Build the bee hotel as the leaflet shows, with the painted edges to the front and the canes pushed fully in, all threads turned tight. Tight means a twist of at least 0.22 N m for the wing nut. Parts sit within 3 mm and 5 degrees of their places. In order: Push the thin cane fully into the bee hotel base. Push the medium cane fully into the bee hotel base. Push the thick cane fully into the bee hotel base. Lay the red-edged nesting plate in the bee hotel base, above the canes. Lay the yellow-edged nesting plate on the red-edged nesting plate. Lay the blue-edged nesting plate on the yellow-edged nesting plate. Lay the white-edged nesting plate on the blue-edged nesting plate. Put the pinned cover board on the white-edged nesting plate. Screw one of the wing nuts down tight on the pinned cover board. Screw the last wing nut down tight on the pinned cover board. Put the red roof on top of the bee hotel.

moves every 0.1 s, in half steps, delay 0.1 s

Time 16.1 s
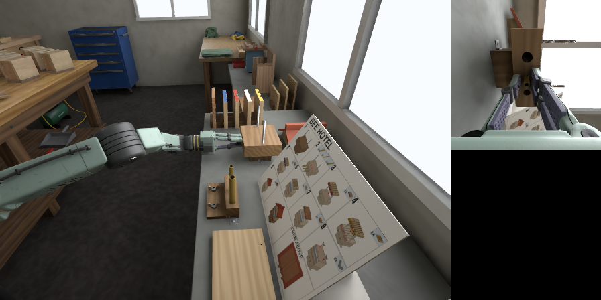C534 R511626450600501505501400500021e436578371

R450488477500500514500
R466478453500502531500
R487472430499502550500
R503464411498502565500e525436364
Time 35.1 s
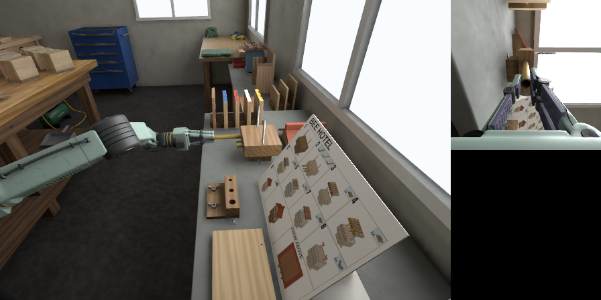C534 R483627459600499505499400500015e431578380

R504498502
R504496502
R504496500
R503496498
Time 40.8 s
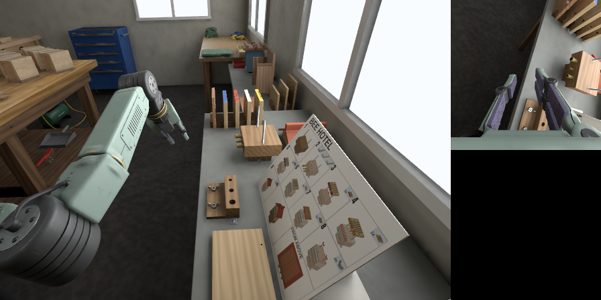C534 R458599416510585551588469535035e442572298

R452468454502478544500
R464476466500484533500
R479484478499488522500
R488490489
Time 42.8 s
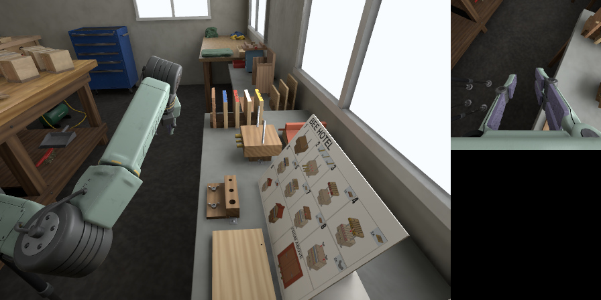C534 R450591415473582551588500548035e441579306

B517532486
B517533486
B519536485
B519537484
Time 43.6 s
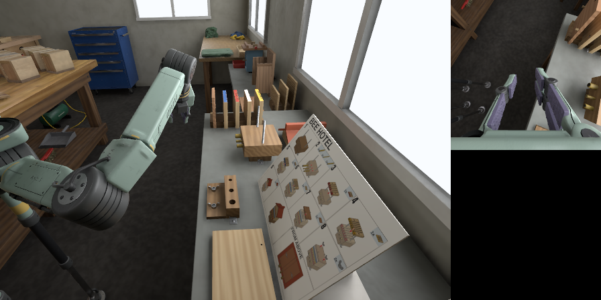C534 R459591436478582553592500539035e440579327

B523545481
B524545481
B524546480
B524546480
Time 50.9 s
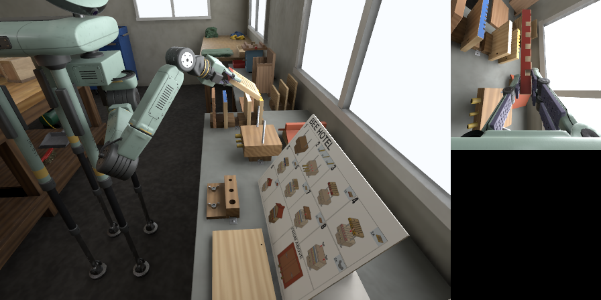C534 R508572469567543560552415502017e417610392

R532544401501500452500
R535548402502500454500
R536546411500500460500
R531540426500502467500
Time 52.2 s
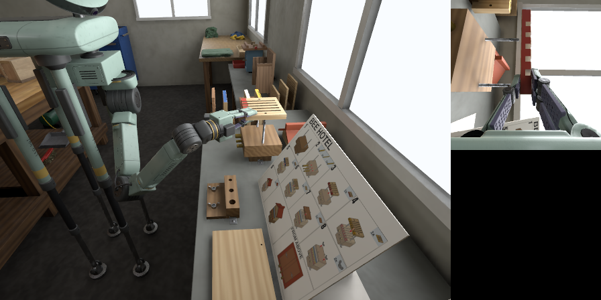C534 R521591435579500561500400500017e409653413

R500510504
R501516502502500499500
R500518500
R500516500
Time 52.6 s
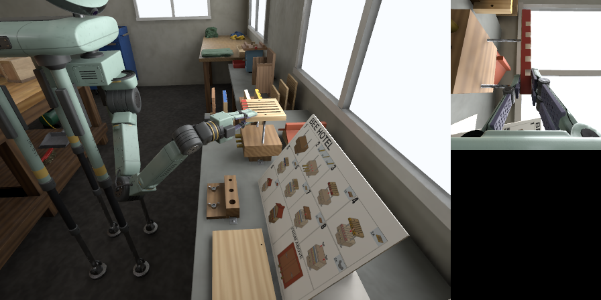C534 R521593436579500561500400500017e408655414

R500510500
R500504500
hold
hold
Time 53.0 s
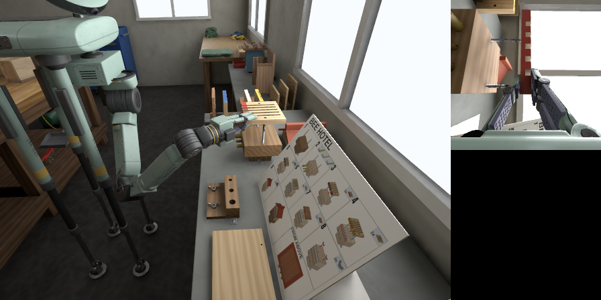C534 R521596436579500561500400500017e408657416

R500516500498500501500
R500534500498500504500
R500552500497500507500
R500562500497500507500
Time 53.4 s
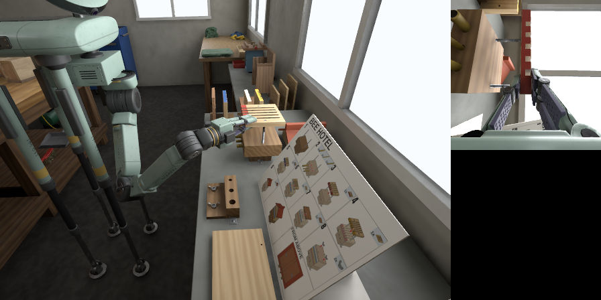C534 R521599436579502561502400501017e407658417

R500556500496500505500e485516517
R500542500498500504500e489510512
R500528500
R501520502
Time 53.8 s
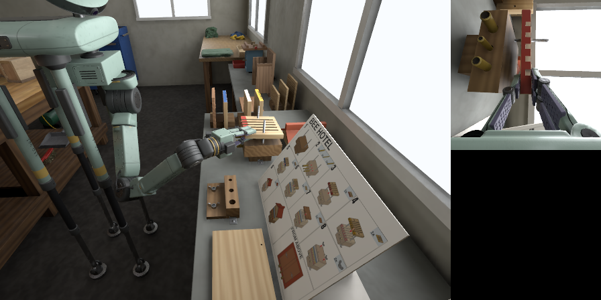C534 R521610436579507561506400504017e404661421

R500512500500500500500
hold
hold
hold
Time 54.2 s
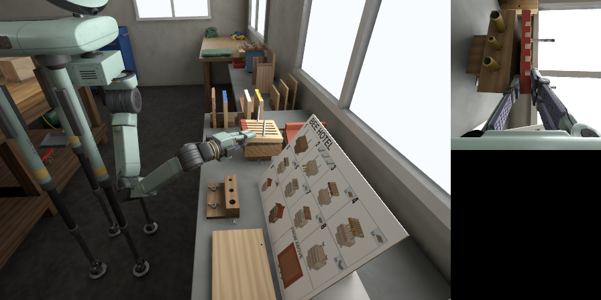C534 R521613436579508561506400505017e404663422

R500498500500500500510
R500498500500500500506
hold
hold
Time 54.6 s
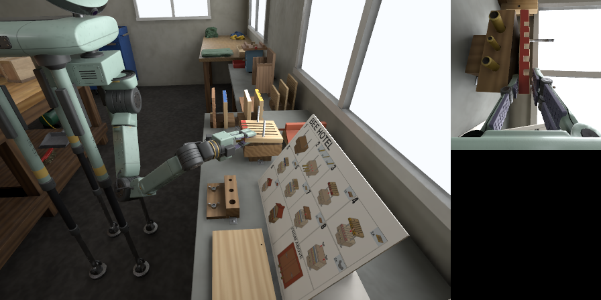C534 R521613436579508561507400505023e404662422

R491502494
R473502479
R457496470499500503513
R453490471499500506500
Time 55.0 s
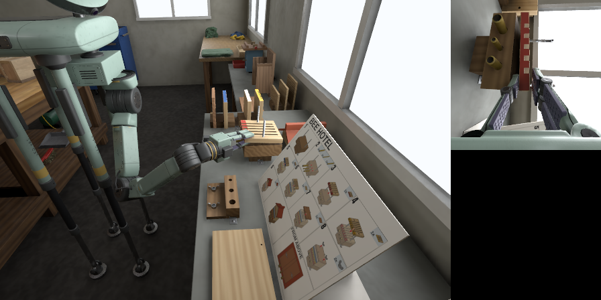C534 R517613433579508561507400505024e403663422

R468474494500500514500
R497458528500500526500
R521444560500500538500
R536436584499502548500
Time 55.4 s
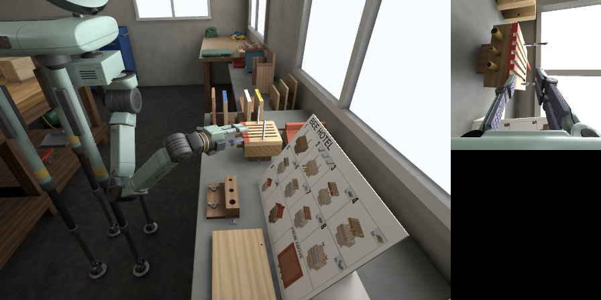C534 R513607435577519561520402505036e400658416

R545434602500502557500
R548442607501502561500
R551452614500502564500
R551464614500504564500
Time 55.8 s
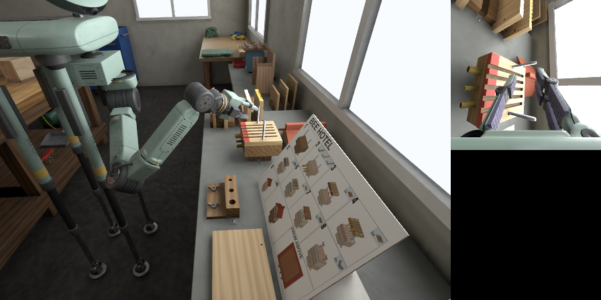C534 R522594456562551559559420506036e417628398

R551478619501504566500
R553492621502502567500
R551504619501502566500
R547514612499502562500
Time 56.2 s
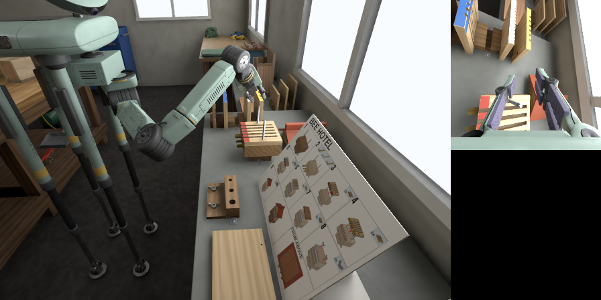C534 R533590481532574558590457505036e446597403

R540518598499502555500
R533522574501502542500
R525520555500502531500
R516516537500502519500
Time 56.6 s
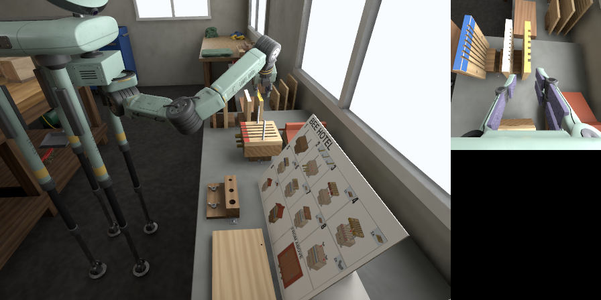C534 R541594500503582557600493505036e467585423

R507508519499502510500
R503502508
R501500502
hold
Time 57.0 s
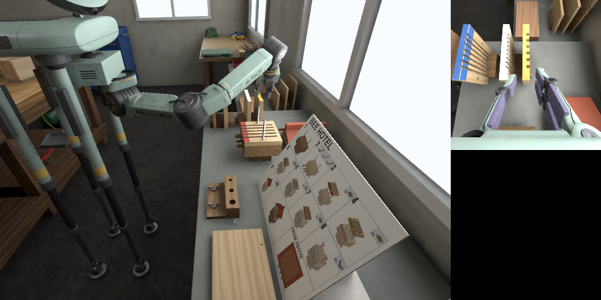C534 R542595504498582557600500504036e472583430

hold
hold
R500522507501500502496
R499544517
R500556526
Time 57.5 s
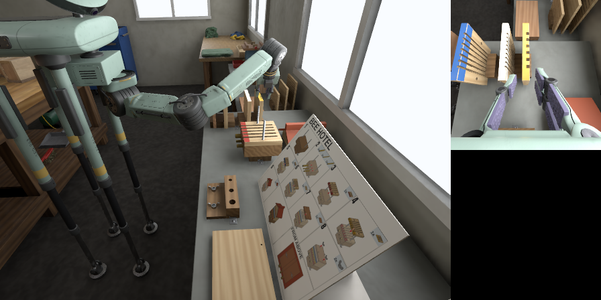C534 R542598505497582557600500504033e472584429

R499556529
R499550524
R499538517
R501520509
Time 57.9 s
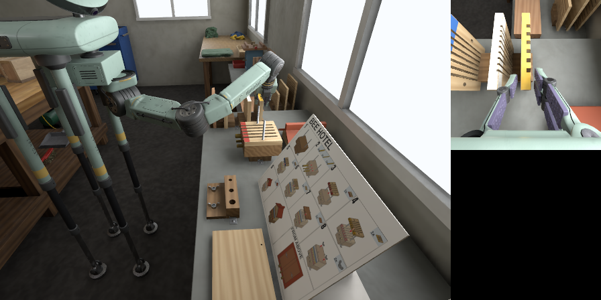C534 R542609511497582557600501504032e473591430

R499506503
hold
R500500500500500500468
R500500500
hold
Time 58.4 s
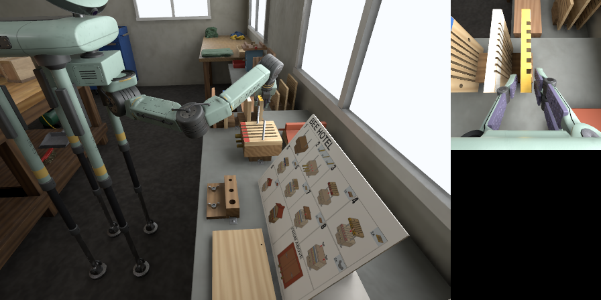C534 R542611511497582557600501504032e473592430

hold
hold
hold
hold
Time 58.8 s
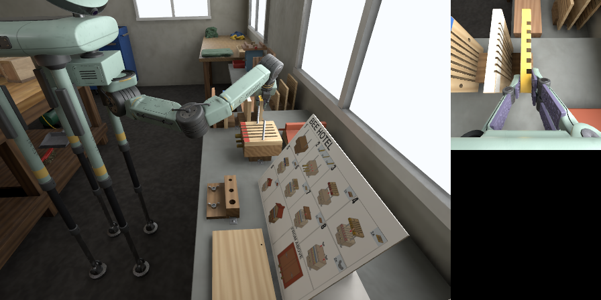C534 R542611511497582557600501504018e473592430

hold
hold
hold
R500478500
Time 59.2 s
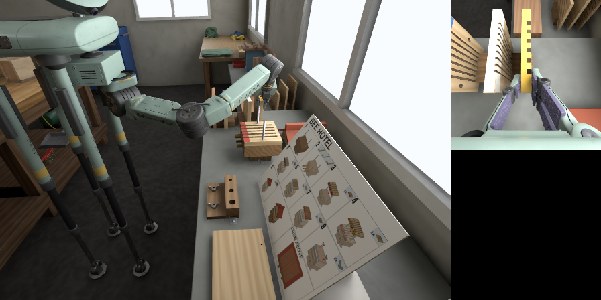C534 R542611511497582557600501504017e473592430

R499452498501500497500
R490424488501500487500
R478410473502500477500
R467406459503500467500
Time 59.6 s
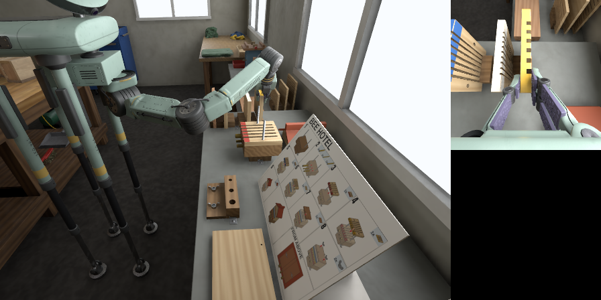C534 R541602510500582557600497504017e472588429

R459408450502500458500
R456420445502498454500
R456430442503498453500
R460448437503498453500
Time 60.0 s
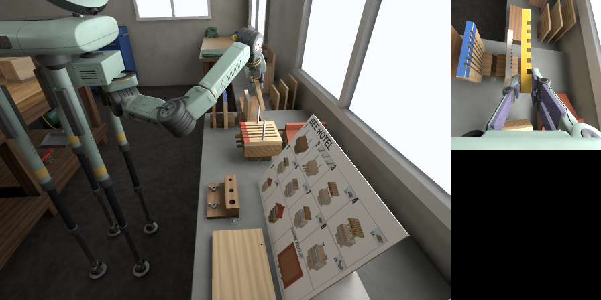C534 R533583500524578558595468504017e460584415

R466462434503500456500
R467476429502500454500
R469486425502498454500
R472498423503498453500
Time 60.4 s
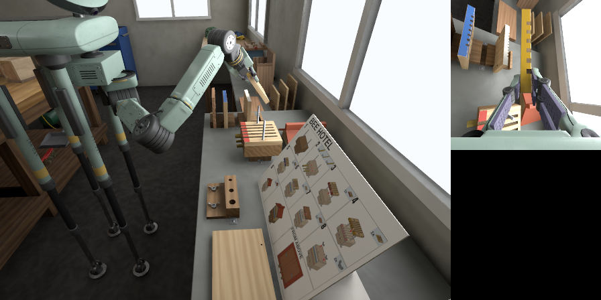C534 R526575486549564559578438503017e444591402

R476504421503498453500
R479512418502500454500
R484518411501500452500
R489526408502500454500
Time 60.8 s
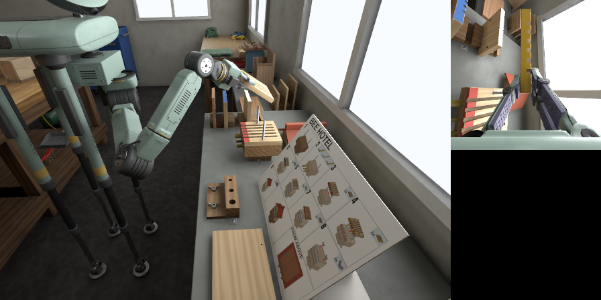C534 R521575469567543560552415502017e427613396

R496532403502500454500
R500538403502500454500
R503540408500500460500
R504540420500500467500
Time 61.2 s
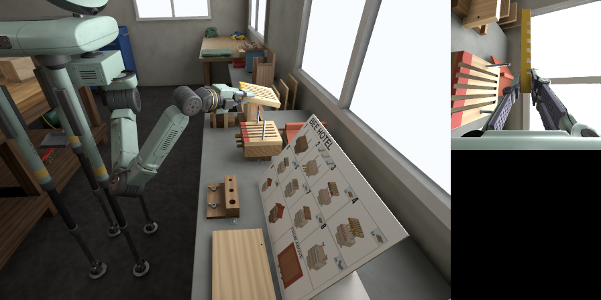C534 R519582449577517561521402501017e413640403

R504532439500500474500
R504528465501500483500
R504526483
R501516494501500497500
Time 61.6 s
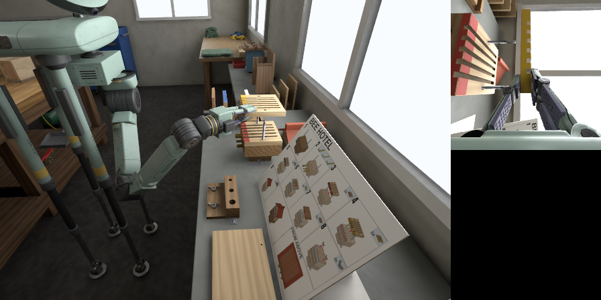C534 R520589436579501561502400500017e410653413

hold
hold
hold
R501500502
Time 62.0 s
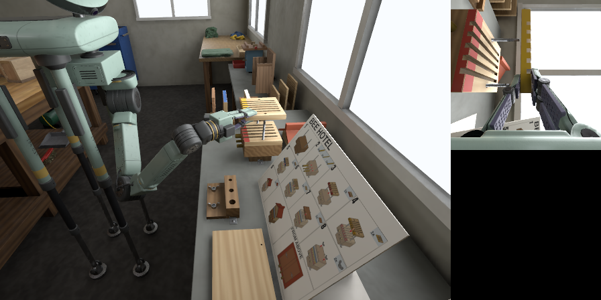C534 R520591435579500561501400500017e409654414

R502502503
R502508503
R501514502
R500518500
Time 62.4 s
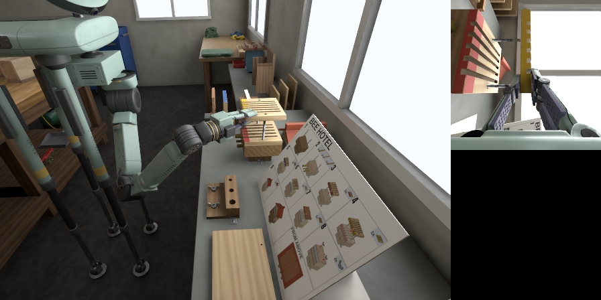C534 R521593436579500561501400500017e410655414

R500518500
R500512500
hold
hold
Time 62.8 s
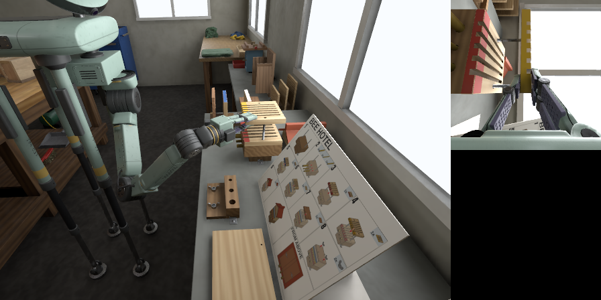C534 R521596435579500561501400500017e409657417

hold
R500520500498500501500
R500540500496500505500
R500550500495500508500
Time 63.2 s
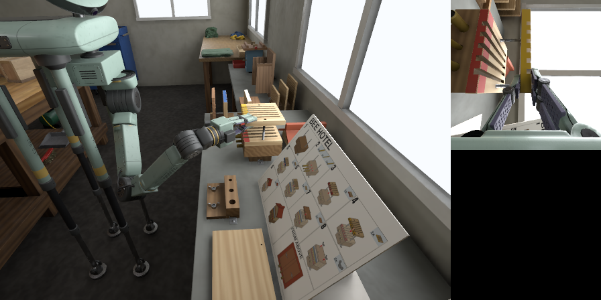C534 R521598435579502561502400501017e409657417

R500548500495500508500
R500538500
R500528500499500503500
R501514502
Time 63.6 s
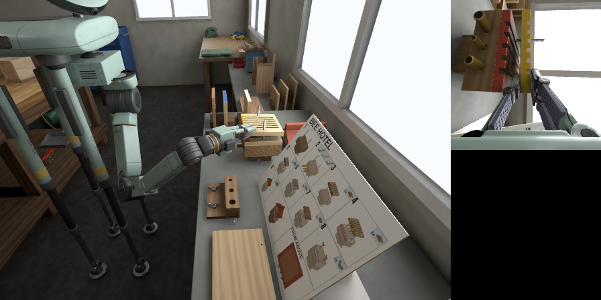C534 R521608435579507561506400504017e407661420

hold
hold
R500500500500500500510
R500500500500500500506
hold
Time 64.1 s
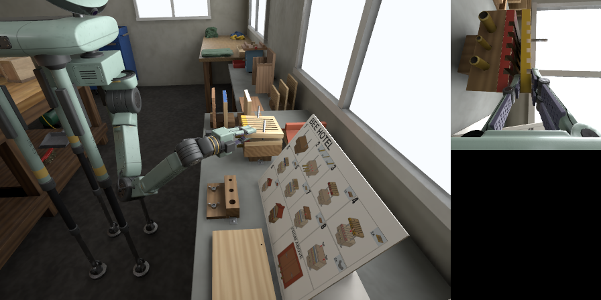C534 R521609435579508561507400504018e406661421

hold
R499502498
R485502488
R468500475500500500513
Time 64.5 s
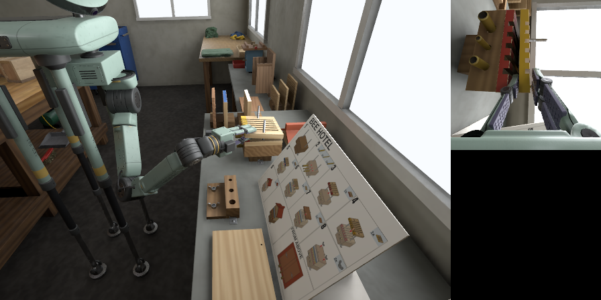C534 R521608435579508561507400504023e406661421

R453498471500500504500
R447496479499500510500
R459494510499500522500
R473490543500500533500
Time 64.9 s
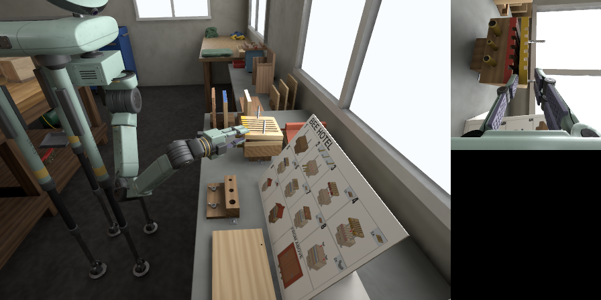C534 R513608431579510561510401505036e402661421

R486486580499500548500
R489484602500500559500
R487482615498502565500
R486480620499502569500
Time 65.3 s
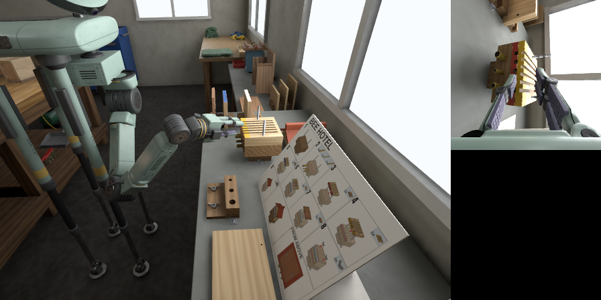C534 R508605445572535560541409505036e403650410

R486478620502502570500
R486478620502502570500
R486480620501502568500
R486480616501502566500
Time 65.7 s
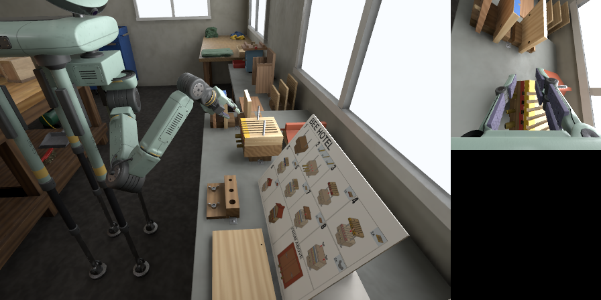C534 R505601470546567559580440505036e422622397

R486480606502502560500
R488482593501502554500
R491486572501500542500
R493488556501500532500
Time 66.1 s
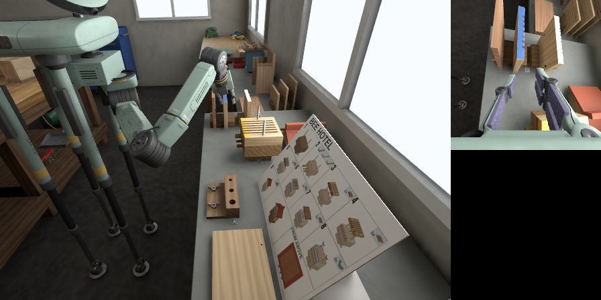C534 R501597493513581557598481504036e444600402

R495490541501500523500
R495494527500500514500
R499498513
R499500503501502502500
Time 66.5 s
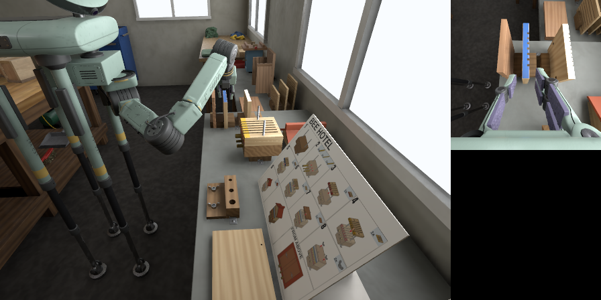C534 R500595502498582557600499505036e453593408

hold
hold
R502514506500500500496
R501530513
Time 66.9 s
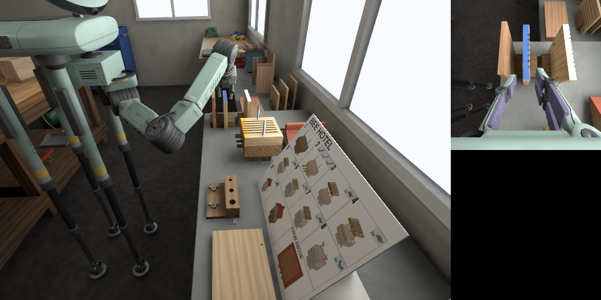C534 R500595502498582557600500504036e453594408

R500542519
R499546522
R501546523
R499542522
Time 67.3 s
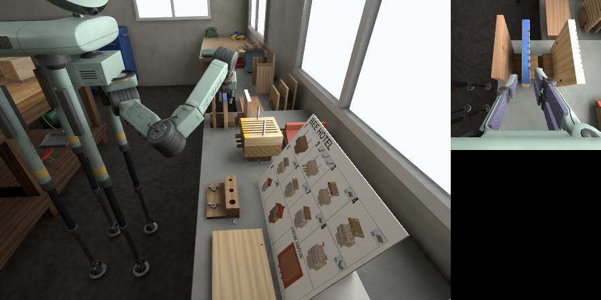C534 R500603506498582557600500504032e454598409

R499534517
R498524511
R499512506
R501504502
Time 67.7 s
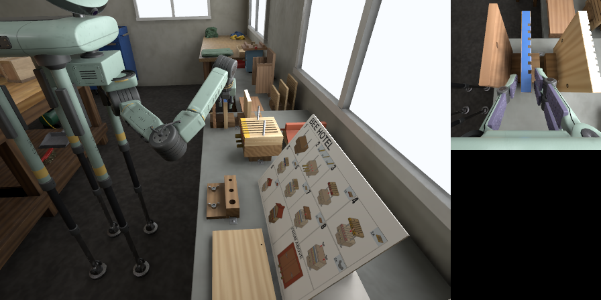C534 R500610510498582557600500504032e454602410

hold
R500500500500500500468
hold
hold
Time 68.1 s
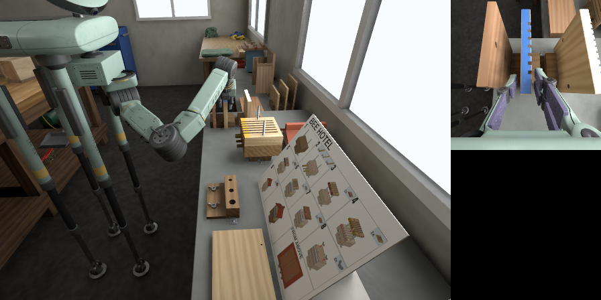C534 R500611510498582557600500504031e454602410

hold
hold
hold
hold
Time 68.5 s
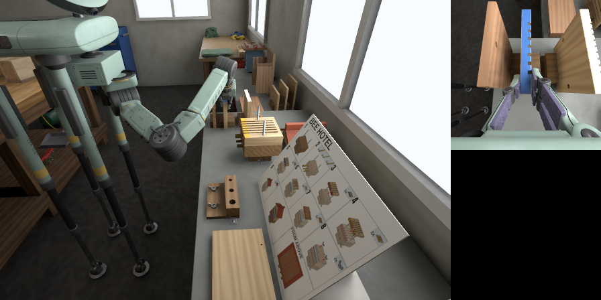C534 R500611510498582557600500504018e454602410

hold
hold
hold
R500478500
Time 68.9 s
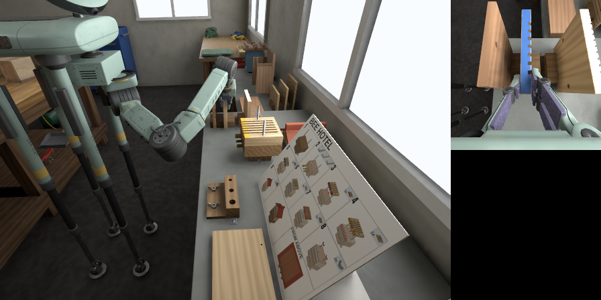C534 R500611510498582557600500504017e454602410

R501452497502500499500
R497424488501500487500
R492408472501500476500
R486404459502498466500
